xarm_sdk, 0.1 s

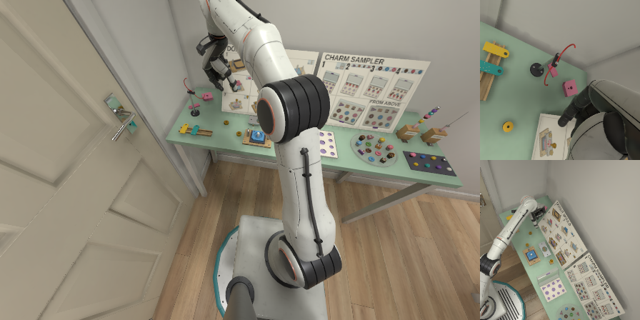R 661 311 168, 2 -44 -90, 51 78 -37, 44, tips 21 21 177, 21 111 178, 9 61 105, -14 57 94, -30 55 84. Base. Camera 12 167 584, 55 7 -83, 13 -99 0
arm.set_servo_cartesian([660.9, 311.4, 167.9, -157.6, 13.9, 152.3])
arm.set_gripper_position(274)
arm.move_thumb(21.4, 21.2, 176.8)
arm.move_index(21.4, 111.2, 178.2)
arm.move_middle(8.7, 61.5, 105.1)
arm.move_ring(-13.8, 56.9, 93.6)
arm.move_little(-29.9, 55.3, 84.5)
base.move(0.0, 0.0, 0.0)

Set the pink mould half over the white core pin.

arm.set_servo_cartesian([684.6, 343.1, 162.9, -161.0, 11.7, 159.6])
arm.set_gripper_position(282)
arm.move_thumb(21.4, 20.4, 176.9)
arm.move_index(21.4, 112.7, 178.1)
arm.move_middle(8.7, 62.1, 105.7)
arm.move_ring(-13.9, 56.7, 94.3)
arm.move_little(-29.4, 55.1, 84.6)
base.move(0.1, 0.1, 0.0)
